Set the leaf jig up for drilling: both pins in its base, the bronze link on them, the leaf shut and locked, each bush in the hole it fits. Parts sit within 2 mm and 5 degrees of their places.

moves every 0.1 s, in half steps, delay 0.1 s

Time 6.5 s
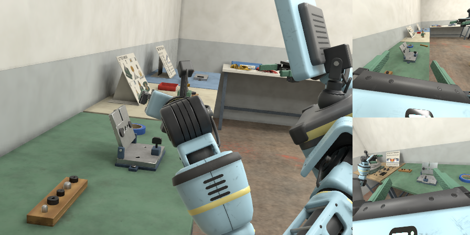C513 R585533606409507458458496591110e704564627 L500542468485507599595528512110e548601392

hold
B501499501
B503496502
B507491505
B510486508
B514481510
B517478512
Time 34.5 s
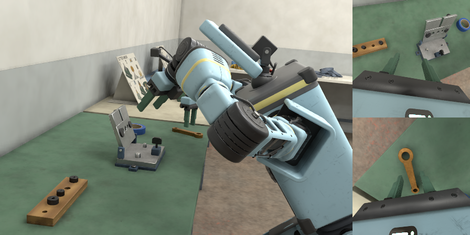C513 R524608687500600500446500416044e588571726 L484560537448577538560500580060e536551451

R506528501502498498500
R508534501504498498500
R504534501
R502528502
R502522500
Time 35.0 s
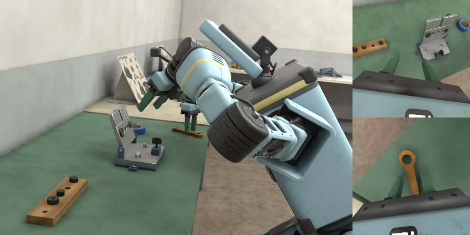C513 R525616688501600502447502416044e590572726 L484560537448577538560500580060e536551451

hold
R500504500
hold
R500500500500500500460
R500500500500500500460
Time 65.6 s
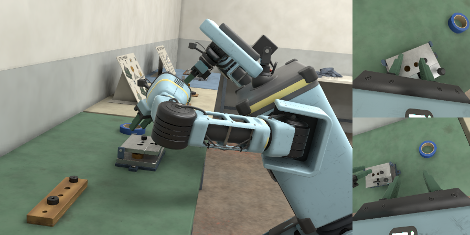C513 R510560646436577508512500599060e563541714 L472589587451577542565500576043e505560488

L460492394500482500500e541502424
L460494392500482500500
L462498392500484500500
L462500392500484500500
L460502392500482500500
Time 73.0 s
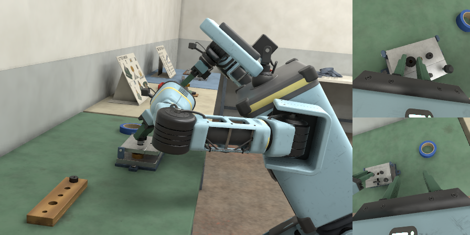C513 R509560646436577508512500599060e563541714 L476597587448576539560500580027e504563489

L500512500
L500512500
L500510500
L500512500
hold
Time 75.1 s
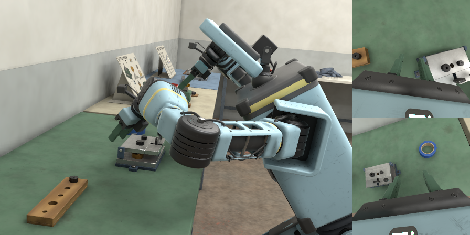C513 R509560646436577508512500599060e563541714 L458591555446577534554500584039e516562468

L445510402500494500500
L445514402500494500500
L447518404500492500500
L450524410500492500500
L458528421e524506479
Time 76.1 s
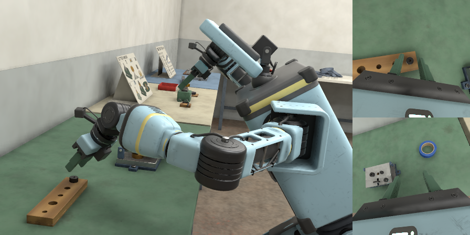C513 R510560646436577508512500599060e563541713 L438603516443576529545500589039e529568454

hold
hold
hold
L495516505
L491532507
L491538507
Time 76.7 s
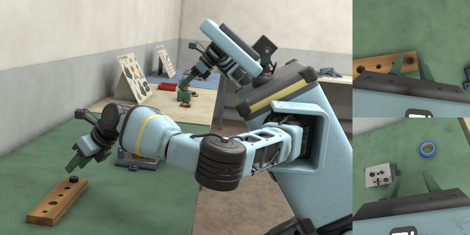C513 R510560646436577508512500599060e563541713 L437604517442577528545501589039e529569454

L495530505
L498518500
hold
hold
L500500500502500500461
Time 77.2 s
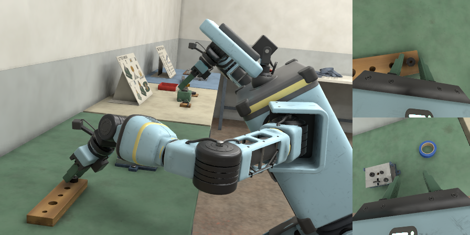C513 R510560646436577508512500599060e563541713 L436610518442577528545501589039e528571455

hold
hold
hold
hold
hold
L500480500
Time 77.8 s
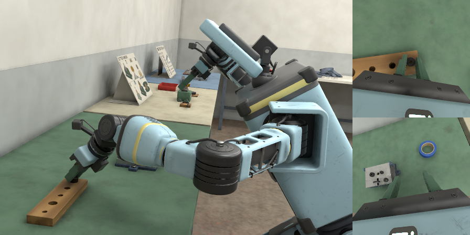C513 R510560646436577508512500599060e563541713 L436610518442576529545500589023e528572455

L502464502
L507464511500502500500
L515476524500506500500
L527482551500516500500
L536482574500526500500e484490514
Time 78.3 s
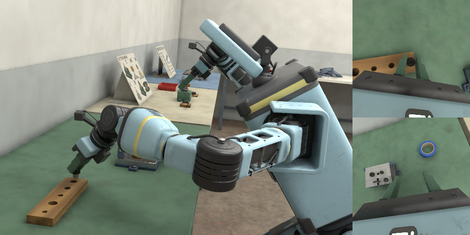C513 R510560646436577508512500599060e563541713 L437604520443576530546500589023e528570455

L540480592500534500500e476488521
L543478597500536500500e473490526
L545476599500536500500
L545474597500536500500
L547476597500536500500
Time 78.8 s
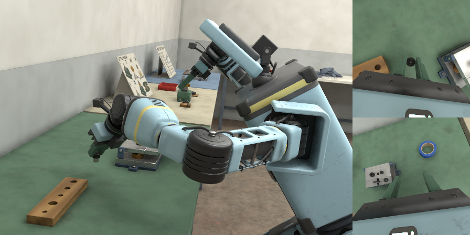C513 R509560646436577508512500599060e563541713 L448598544454576545570500571023e522567460

L549476597500536498500
L551476596502536498500e465490545
L550476594502536500500e466486549
L552476592500536500500
L554480592500536500500
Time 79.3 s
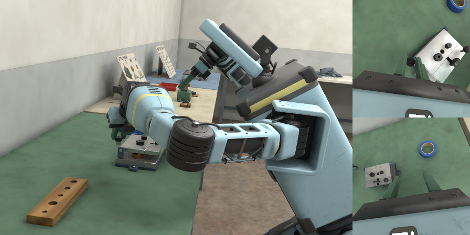C513 R509560646436577508512500599060e563541713 L461592570472577558590500544023e513565472

L554486590500536500500
L553494584500534500500
L545510567502528500500
L534524548502522500500
L521528525500516500500
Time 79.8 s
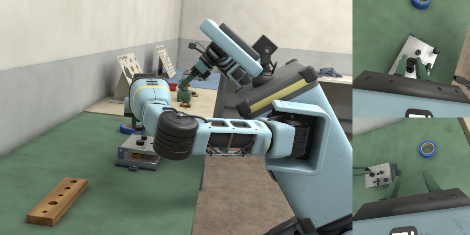C513 R510560647436577508512500599060e563541713 L475590592491577564599500514023e505565487

L509526509500512500500
L502516502
hold
hold
hold
hold
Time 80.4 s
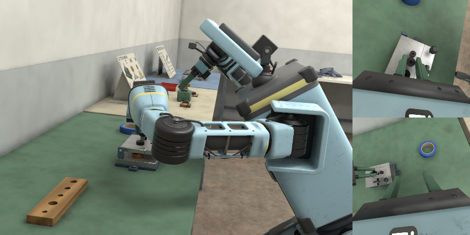C513 R510560646436577508512500599060e563541713 L478595596497576564600500505023e504569489

L500502498
L500508498
L500512498e501498496
L500512500
L500510500
L502510500
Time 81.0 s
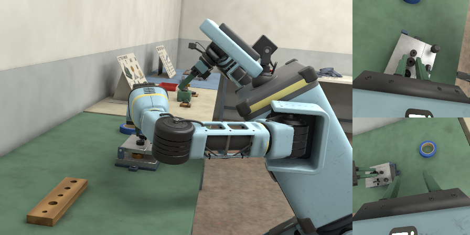C513 R510560646436577508512500599060e563541714 L478597596497576564600500505023e504569489

L500510500
L500512500
L500512500
L500510500
L500506500
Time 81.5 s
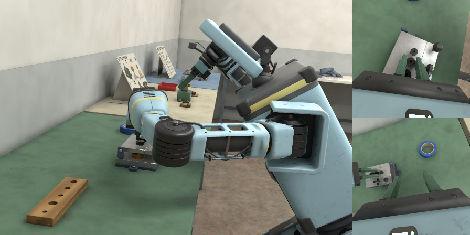C513 R509560646436577508512500599060e563541714 L478600596497576564600500505023e504570489

hold
hold
L500504500500500498511
hold
hold
hold
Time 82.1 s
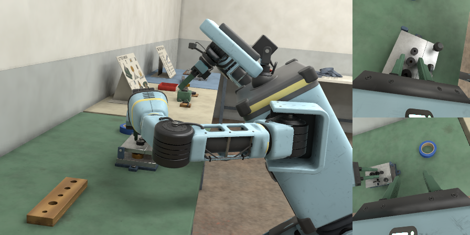C513 R510560646436577508512500599060e563541713 L478601596497576564600499505034e504571489

L500494500
L500480498500498500500
L501466490500492502500
L504454467500484502500
L509446440500476500540
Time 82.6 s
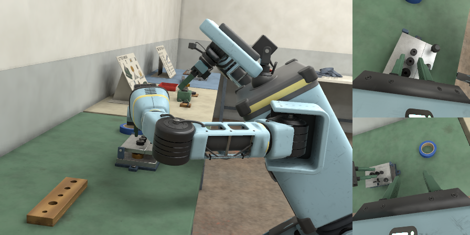C513 R509560646436577508512500599060e563541713 L478596594494576564600500510034e504569488

L512444418498470500540
L514448405498468500540
L515456399500466500528e558470416
L515466399500468500500
L516478405500472498500
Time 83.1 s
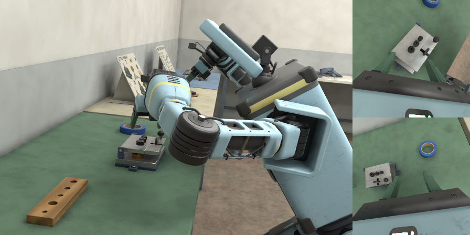C513 R509560646436577508512500599060e563541714 L482582570476576560593500538080e515561469

L516488419500476498500
L514498440498480500500
L511502460498488500500
L504502481
hold
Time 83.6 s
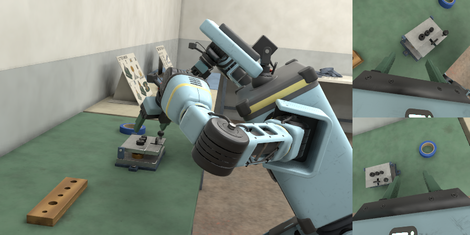C513 R510560646436577508512500599060e563541713 L485580553466577554585500553080e528560455

L500500500500500500500
hold
hold
hold
hold
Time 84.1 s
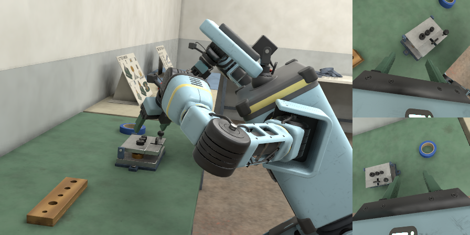C513 R510560646436577508512500599060e563541713 L485580553466577554585500553080e529561454

hold
hold
hold
hold
hold
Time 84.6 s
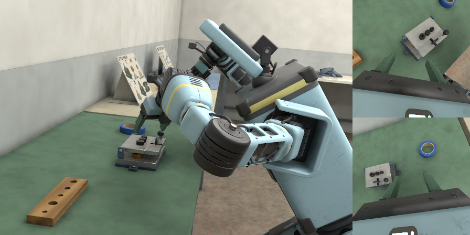C513 R510560646436577508512500599060e563541713 L485580553466577554585500553080e529561454

done
